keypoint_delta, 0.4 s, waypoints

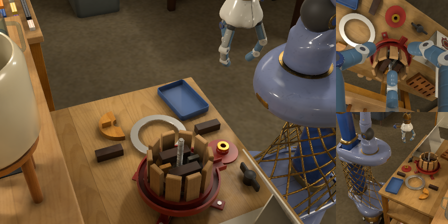R 169 512 763, 0 100 0, 40 0 -92, 51, tips 0 -34 147, 29 17 146, -29 17 147. Base. Camera 843, 2 68 74, 100 -3 0

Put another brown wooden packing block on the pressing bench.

R463543452478485551498509505t500485500i513508500m487507500
